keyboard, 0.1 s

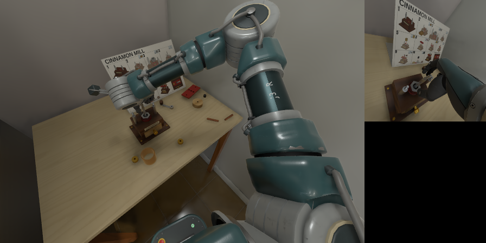R -173 401 418, -8 98 16, 12 -15 98, 46, tips 15 17 124, 24 77 126, 6 78 125, -10 40 66, -22 39 60. Base. Camera 554, 0 77 64, 100 0 0

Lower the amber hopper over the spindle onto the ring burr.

> r13 s1 z29 thumb 0 -4 0 index 0 4 0 middle 0 4 0
